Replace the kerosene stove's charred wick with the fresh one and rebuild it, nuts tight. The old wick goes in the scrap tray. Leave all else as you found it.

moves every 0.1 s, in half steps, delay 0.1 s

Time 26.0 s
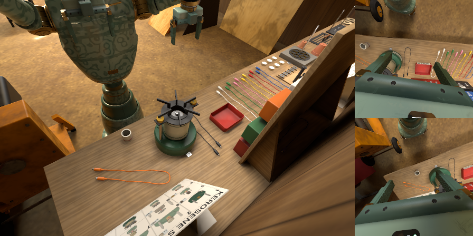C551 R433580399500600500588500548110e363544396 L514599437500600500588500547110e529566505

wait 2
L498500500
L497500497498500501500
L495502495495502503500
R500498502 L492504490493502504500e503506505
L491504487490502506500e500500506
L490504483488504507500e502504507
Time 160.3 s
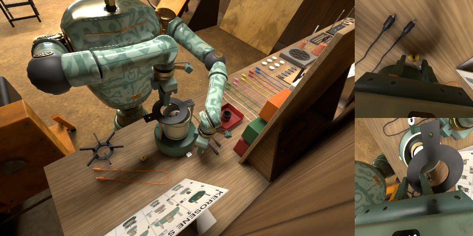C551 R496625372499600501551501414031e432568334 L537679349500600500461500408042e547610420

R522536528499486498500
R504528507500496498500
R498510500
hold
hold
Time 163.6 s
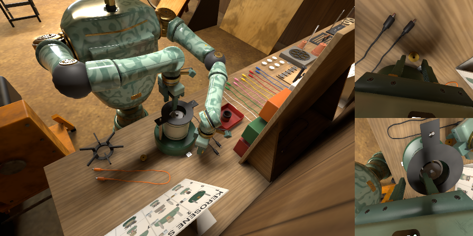C551 R500637377500600500560500420046e440575337 L537679349500600500461500408042e547611420

R500488500
R498462500
R491444487500490500500
R471448460500468500500
R453466432502448500496
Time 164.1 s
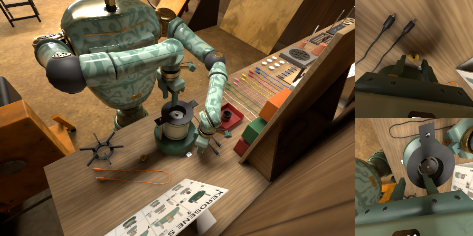C551 R499629375500600499565499424046e438571337 L537679349500600499461500408042e547611420

R441488415500436500500
R436506410500430502500
R436512410500430502500
R441524417500434502500
R450552430500444502500
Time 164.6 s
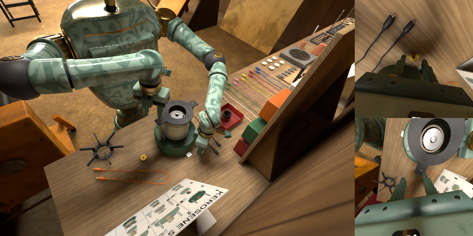C551 R484628353500600500596500473042e418567328 L537680349500600500461500408042e547611420

R462580447498458501500
R472598462498472500500
R482604475500480500500
R484608482500484500500
R487608484498488500500
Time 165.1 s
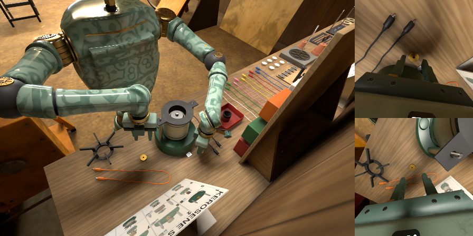C551 R476651341500600500600500504042e408578322 L537679349500600500461500408042e547611420

R491608487498490500500
R492600490500492500500
R494582492500494500500
R495556495
R496526499
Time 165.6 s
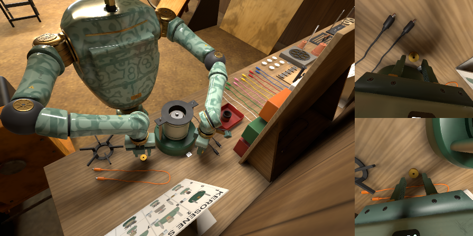C551 R473677338499600500599501512042e409593320 L537679349500600500461500408042e547611420

hold
hold
hold
R501512502 L500512500
R501526504500498500500 L502526500
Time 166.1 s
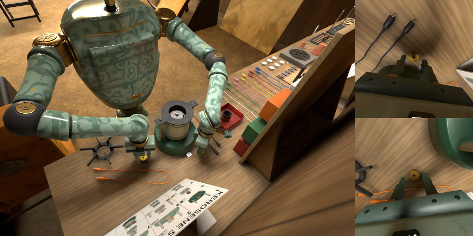C551 R473679338500600500599500512042e409595320 L537680349500600499461500408042e547611420

R500532502 L501530502
R500526500 L500526502
R500516502 L498516501
R500504502498500500480 L500504500500500500480
L500498500
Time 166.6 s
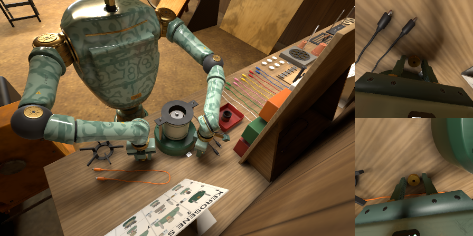C551 R473685338500600500599500513042e411599321 L537686349500600500461500408042e546614420

hold
hold
R500496500 L500494500
R500474500 L500474500
R500448500500500498490 L500446502500500500490
R500420502 L500418502
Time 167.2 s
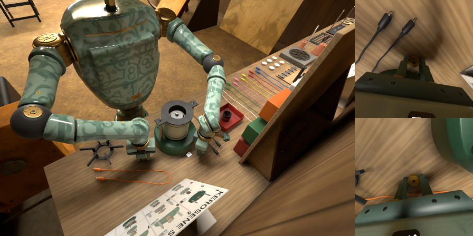C551 R474684338500600499599500513029e410597321 L537684349500600500461500408029e546613420

R498406501 L497404503500498500500
R501398502501498502500 L496396507502490500500
R503398505501496502500 L494396515502482500500
R510398511500488502500 L490398522500468500500
R516398517500480500500 L486400531500454500500
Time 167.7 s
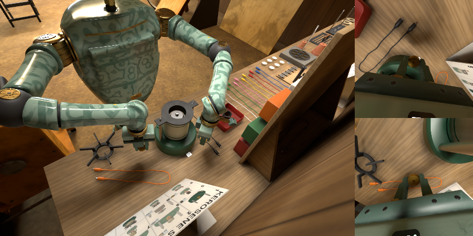C551 R474659339500600500599500514029e407583320 L537659351500600500467500406028e551599422

R523400522500474500500 L481404541501440502500
R529404526500468500500 L478408546501428502500
R535412532500458500500 L476420554501418502500
R542420539500448500500 L473432559502410500500
R553438551500436500500 L472444563502404500500
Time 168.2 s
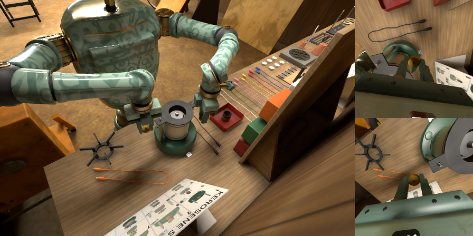C551 R479636344500600500593500536029e411568325 L533637360500600499516499401028e556588430

R558464556500430500500 L472456563501404502500
R544500540500448500500 L472472561500404502500e515516529
R522528520500472500500 L475490558500408502500e513530522
R505528505 L480516540501436502500
L489534520502466500500
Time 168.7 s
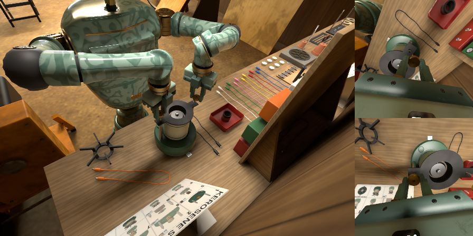C551 R492627355500600500564500577029e424564331 L526625376501600499585499447028e561589438

L496528507502486500500
hold
hold
hold
hold
R500500502 L500500502
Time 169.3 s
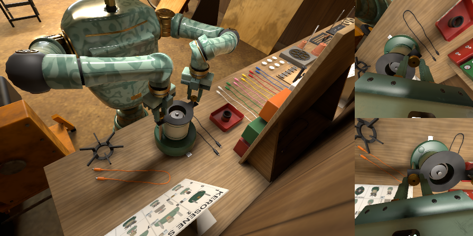C551 R492630355500600500562500578029e424565331 L524630380500600500595500468028e561594439

R500502502500498500500 L500502502
R500506502500492500500 L500506502500494500500
R500506502500486500500 L498506500500488500500
R500508502500480500500 L498508500500484500500
R498508501498478500500 L500508502500484500500
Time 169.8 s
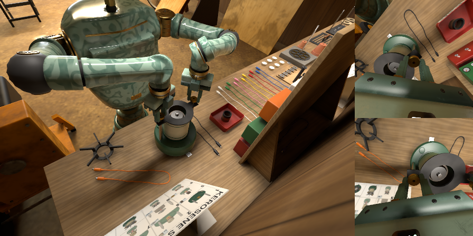C551 R492631355500600500556500583029e424566331 L524632380500600500597500474028e561595439

R498508500498478500500 L500508502498484500500
R500498500500506500500 L500496500500504500500
R502492500502516500500
R500494502
hold
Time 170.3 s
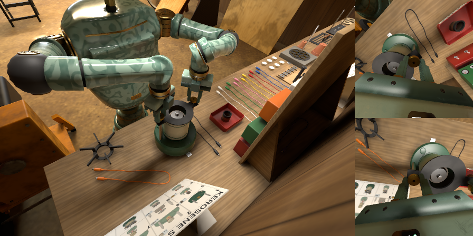C551 R492632355500600500553500585029e424566331 L524632379500600501597500477028e561596439

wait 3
R500500500
R502502499
R502502500
R503502503
R501502504
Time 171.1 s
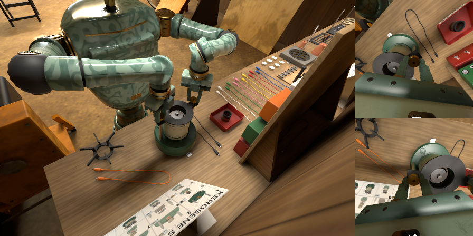C551 R492632355499600500553500585029e425566331 L524632380500600500597500477028e561596439

R499502506
R497502505
R495502503
R496502499
R499502498
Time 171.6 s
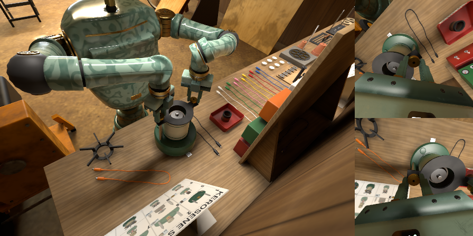C551 R492632355500600500553500585029e424566331 L524632379500600501597500477028e561596439

R502500499
R504500499
R504500501
R503502503
R502502507
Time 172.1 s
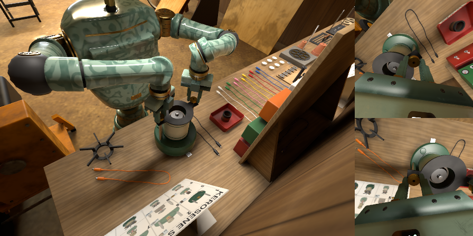C551 R492632355499600501553500585029e425566331 L524632380500600500597500477028e561596439

R500502506
R501500504
R500500502
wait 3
R501500502
R501504502
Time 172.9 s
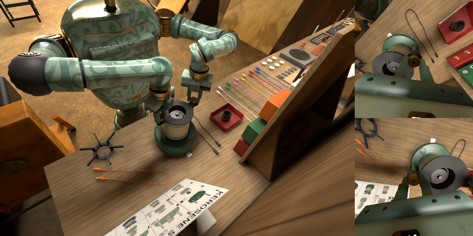C551 R492633355500600500553500585029e425567331 L524632379500600500597500477028e561596439

R501508502
R501512502
R501510502
R501504502
R501498502
hold
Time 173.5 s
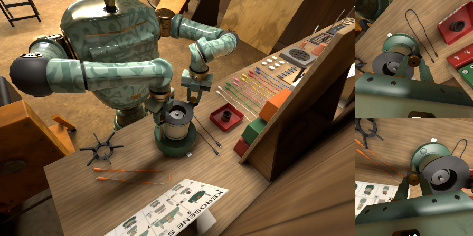C551 R492634355499600500554500584029e425567330 L524632380500600501597500477028e561596439

hold
hold
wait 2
L500502502
L500506502
L500508502
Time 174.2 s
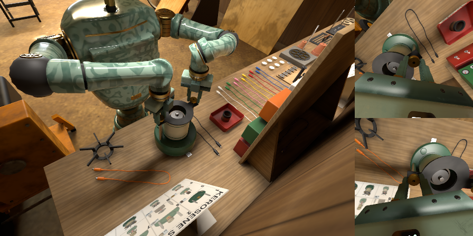C551 R492634355499600500554500584029e425567330 L524633380500600501597500477028e561596439

L500508500
L500508500
L500510502
L500508502
R500498500500500500500 L500498500
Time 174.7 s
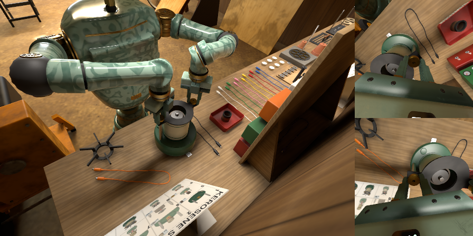C551 R492634355499600500553501584029e425567330 L524635380500600501597500477028e561598439

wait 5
R500500500 L500500502
R500500500500508498500 L500502502498508500500
R500500500500544498500 L500502502500544500500
R500500500500584498500 L500502502500584500500
R500500500500604498500 L500502502500604498500
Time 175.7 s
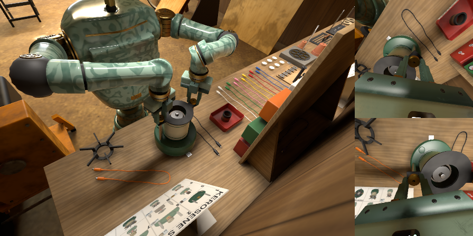C551 R492634355499600500564500577029e425568330 L524635380500600500594500465028e561597439

R500500500500602500500 L500502502500602498500
R500500500500578500500 L500502502500578498500
R500500500500550498500 L500502502500552498500
R500500500500538500500 L500502502500540498500
R500500500500536500500 L500502502500536498500
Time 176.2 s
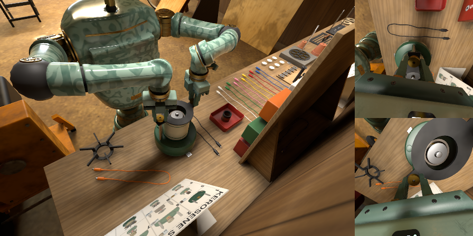C551 R492634355500600500599500511029e424569329 L524635379500600500543500410028e562592441

R500500500500536500500 L500502502500536500500
R500500500500540500500 L500502502500540500500
R500500500500564500500 L500502502500566498500
R500500500500592500500 L500502502500592498500
R500500500500606500500 L500502502500606498500
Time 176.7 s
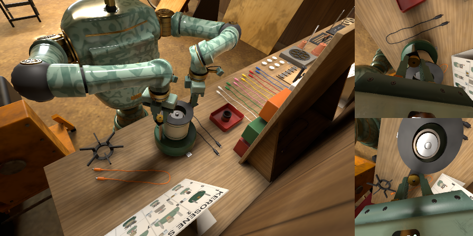C551 R492634355500600500595500470029e425570329 L524635379500600500503500400028e562589441

R500500500500608500500 L500502502500608498500
R500500500500608500500 L500502502500608498500
R500500500500608500500 L500502502500610498500
R500500500500608500500 L500502502502608499500
R500500500500610500500 L500502502502610499500
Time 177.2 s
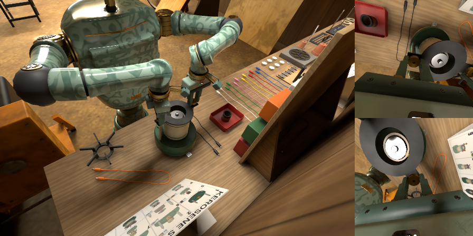C551 R492634355500600500519500402029e424573328 L524635379500600499413499450028e562583442

R500500500500610500500 L500502502500610498500
R500500500500608500500 L500502502500608498500
R500500500500606500500 L500502502500608498500
R500500500500608500500e500526494 L500502502500608498500
R500500500502608500500 L500502502500608498500
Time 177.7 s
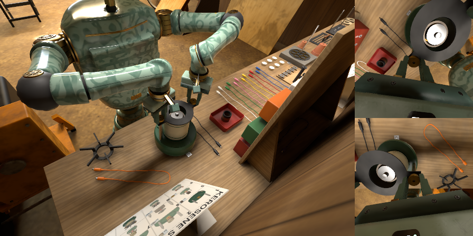C551 R492634355500600500428500430029e424576327 L524635379499600500411500546028e561578442

R500500500502608500500 L500502502500606498500
R500500500500608500500 L500502502500608498500
R500500500500606500500 L500502502500608498500
R500500500500608500500 L500502502500608498500
R500500500500608500500 L500502502500606498500
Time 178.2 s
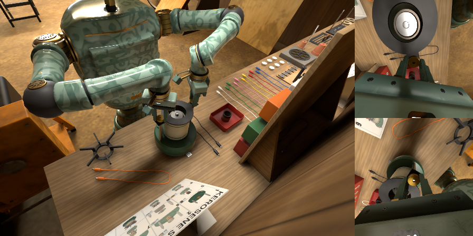C551 R492634355500600500402500522029e425582326 L524635379499600500490500599028e560574443

R500500500500608500500 L500502502500608498500
R500500500500606500500 L500502502500608498500
R500500500500606500500 L500502502500608498500
R500500500500602500500 L500502502500600498500
R500500500500564500500 L500502502500564500500
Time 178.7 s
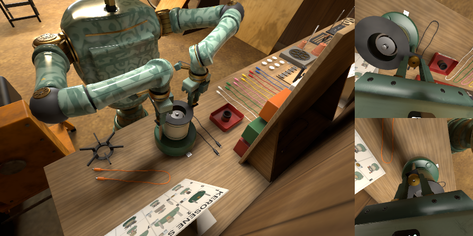C551 R492634355500600500464500593029e426588326 L524635379500600500577500564028e559571443

R500500500500524500510 L500502502500526500510
R500500500500504500508 L500502502500504500508
hold
hold
R498500501500490500500 L500498500500492500500
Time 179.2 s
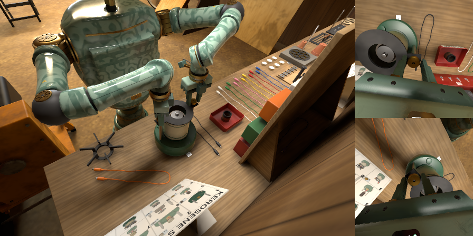C551 R492635355500600500483500599037e426589326 L524635380500600500588500548036e559570443

R498500501500452500500 L500498500500454500500
R500500500500412500500 L500500502500412500500
R500498500500392500500 L500500502500392500500
R500498502500388500500 L498498500500390500500
R500498502500386500500 L498498500500388500500
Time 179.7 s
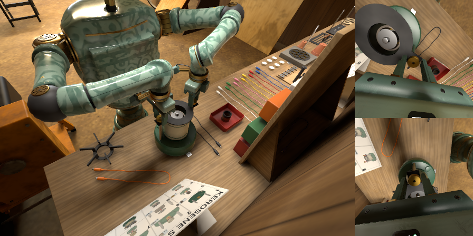C551 R492635355500600500428500569037e425586326 L524635380500600500543500590036e559572443

R500498502500386500500 L498500501500386500500
R498500501500386500500 L500500502498388500500
R498500501500384500500 L500500502498388500500
R500498500500386500500 L500498500500388502500
R500498500500388498500 L500498500500388502500
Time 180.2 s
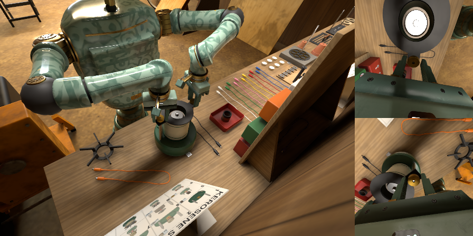C551 R492635355500600500402500482037e425580327 L524635380500600500453500588036e560575442

R500500500500388498500 L500500500500390500500
R500498502500386500500 L500500502500388500500
R500498502500386500500 L498500501500388500500
R500498500500386500500 L500498502498388500500e503524497
R498500500500386500500 L498500500500388500500
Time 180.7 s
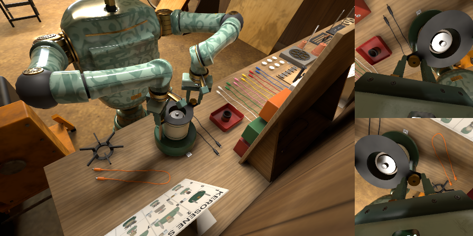C551 R492635355500600500476500403037e425575328 L524635380500600500400500496036e561579442

R500498500500386500500 L500500500500388500500
R500500502500386500500 L500500500500388500500
R500498502500386498500 L500498502500388500500
R498498501500386500500 L498500501500388500500
R498500500500386500500 L498500500500388500500
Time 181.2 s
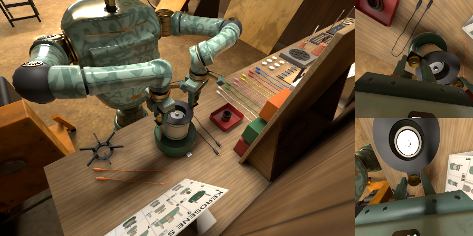C551 R492635355500600500564500423037e425571329 L524635380500600500443500418036e562585442

R500500500500386500500 L500500500498390500500
R500498500500392500500 L500500500500394500500
R500498502500418500500 L500500502500418500500
R500498502500446500500 L498498501500446500500
R498500500500460500500 L498498501500460500500
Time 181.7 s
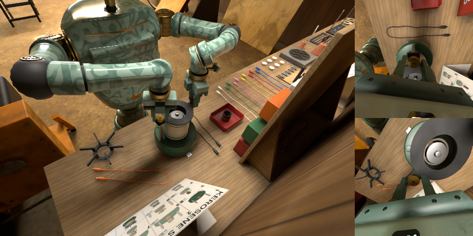C551 R492635355500600500599500512037e425569330 L524635380500600500537500407036e562591441

R500500500500462500500 L500500502500464500500
R500500500500464500500 L500500500500464500500
R500498500500458500500 L500498500500458500500
R498498501500432500500 L500498500500434500500
R498498501500404500500 L500500500500406500500
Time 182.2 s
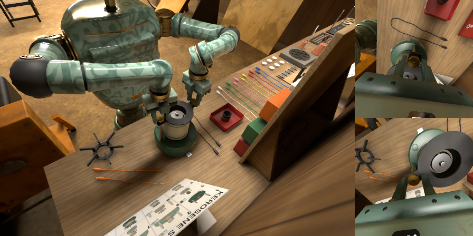C551 R492635355500600500590500544037e425568330 L524635380500600500565500424036e562593440

R500500502500390500500 L500500502498392501500
R500500500500396500500 L500500502498398501500
R500500500500432500500 L500500502500434500500
L498500500502474500500
R500498502500496500500
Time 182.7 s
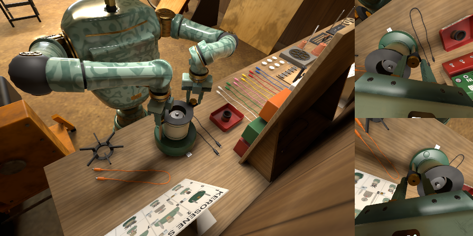C551 R492635355500600500526500596037e425567331 L524635380500600500600500497036e561598439

R500498502
hold
R498500500500500500485 L500498502500500500485
R498500500
hold
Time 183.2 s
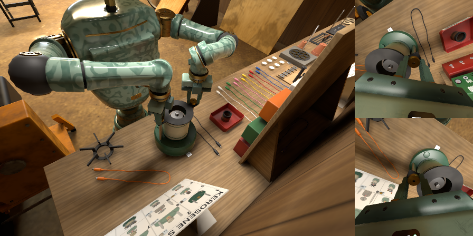C551 R492635355500600500526500597029e425566331 L524635380500600500600500497029e561598439

hold
hold
R498500500500502500490 L500498500498500500490
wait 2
R498500500500546500500 L500498500500546498500
R498500501500592500500 L500498500500594498500
R498500501500612500500 L500498500500614498500
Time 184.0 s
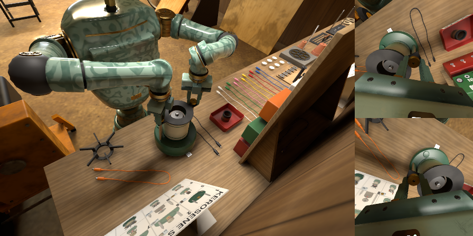C551 R492635355500600500538500593029e425567331 L524635380500600500599500485028e561598439

R498500501500614500500 L500498500500614498500
R498500501500612500500 L500498500500612498500
R498500501500614500500 L500498500500614498500
R500500502500614500500e500516494 L500498502499614498500
R500500502500612500500 L500498502499612498500
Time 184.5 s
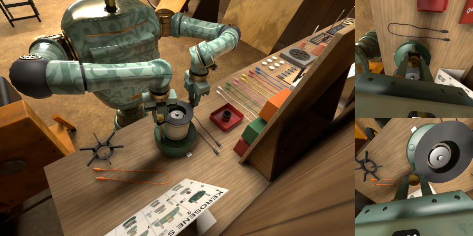C551 R492635355500600500599500514029e424568330 L524635380499600500536500407028e562590441

R500500502500614500500 L500498502500614498500
R500500502500614500500 L498498501500614498500
R500500502502614500500 L498498501500612500500e500488502
R500500502502612500500 L498498501500612500500
R500500500500612500500 L500498502500614500500
